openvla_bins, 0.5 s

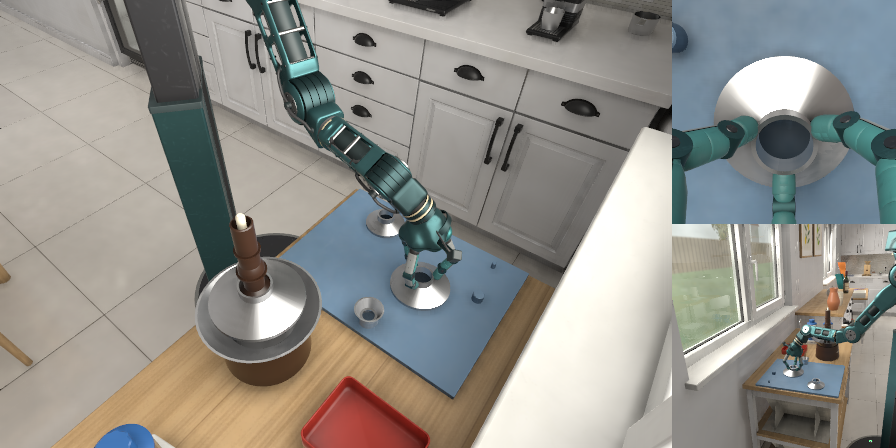R 176 102 886, 6 79 61, -99 -1 11, 43, tips 0 -30 152, 27 16 152, -24 14 150. Base. Camera 750, 0 -71 -71

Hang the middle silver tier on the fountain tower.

127 116 116 122 133 126 47 128 128 128 128 126 128 128 128 128 128 128 128
